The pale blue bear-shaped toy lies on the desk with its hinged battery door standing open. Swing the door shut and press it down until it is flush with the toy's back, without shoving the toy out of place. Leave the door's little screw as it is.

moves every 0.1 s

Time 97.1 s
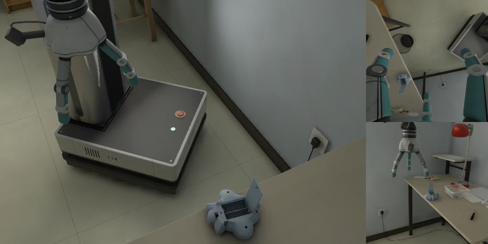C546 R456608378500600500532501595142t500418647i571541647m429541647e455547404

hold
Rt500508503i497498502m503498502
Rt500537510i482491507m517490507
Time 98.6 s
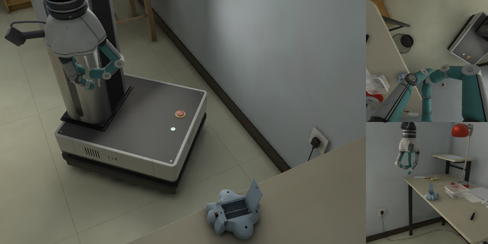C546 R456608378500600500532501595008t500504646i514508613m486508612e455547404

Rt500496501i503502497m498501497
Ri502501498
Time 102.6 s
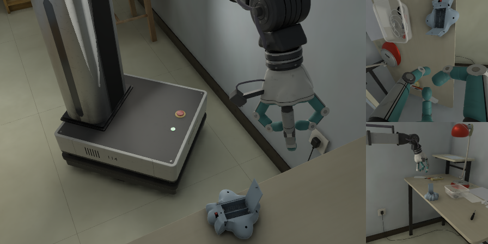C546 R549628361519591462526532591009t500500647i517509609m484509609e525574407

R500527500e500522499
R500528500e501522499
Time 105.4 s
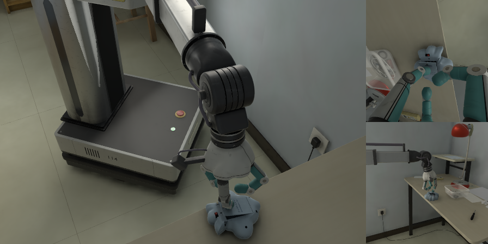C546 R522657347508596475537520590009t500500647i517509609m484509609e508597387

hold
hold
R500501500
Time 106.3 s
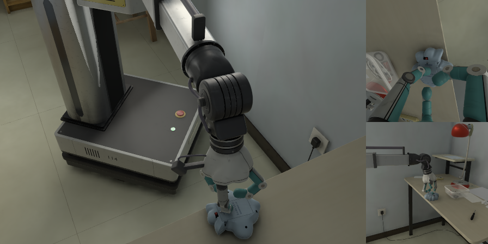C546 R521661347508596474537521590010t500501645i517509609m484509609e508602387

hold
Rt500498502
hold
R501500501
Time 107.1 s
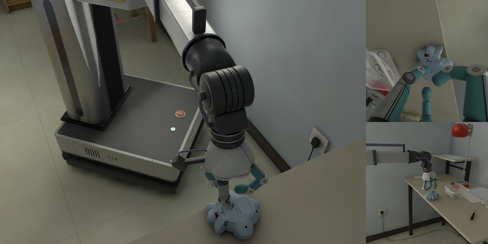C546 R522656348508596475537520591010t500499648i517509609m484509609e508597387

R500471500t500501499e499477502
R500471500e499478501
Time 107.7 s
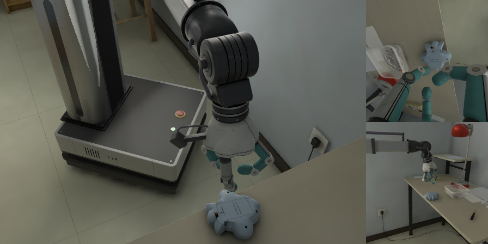C546 R522640348509596474537521590009t500500647i517509609m484509609e508581388

R500476500e501478498
R500483500e501482497
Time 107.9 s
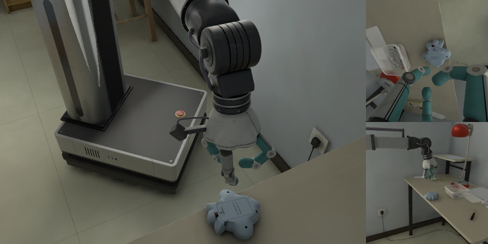C546 R522636348508596474537521590009t500500647i517509609m484509609e508576388

hold
hold
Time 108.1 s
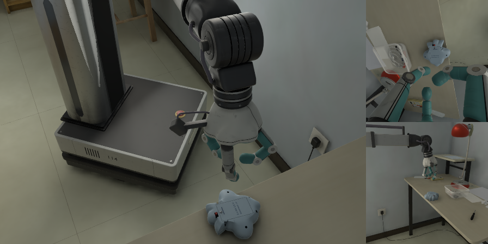C546 R522634348508596475537520591009t500500647i517509609m484509609e508574387

hold
hold
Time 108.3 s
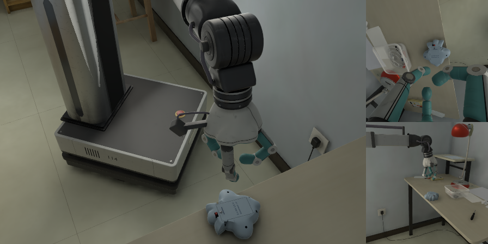C546 R522634348508597475537520591009t500500647i517509609m484509609e508574387

hold
hold
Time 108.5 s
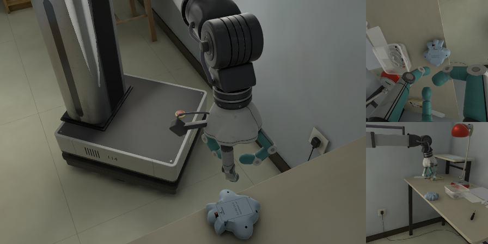C546 R522634348508596475537520591009t500500647i517509609m484509609e508574387

hold
hold
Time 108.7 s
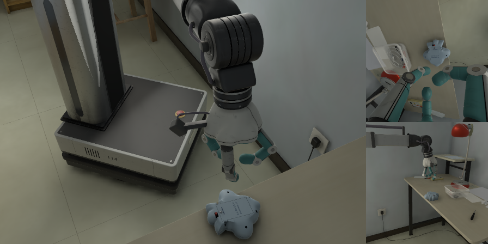C546 R522634348508596475537520591009t500500647i517509609m484509609e508574387

hold
hold
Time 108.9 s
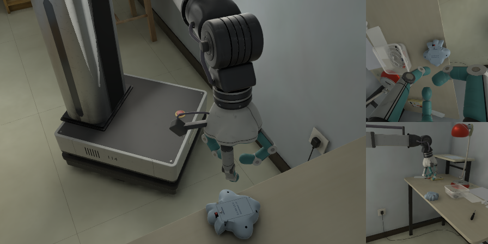C546 R522634348508596475537520591009t500500647i517509609m484509609e508574387

hold
hold
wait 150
done
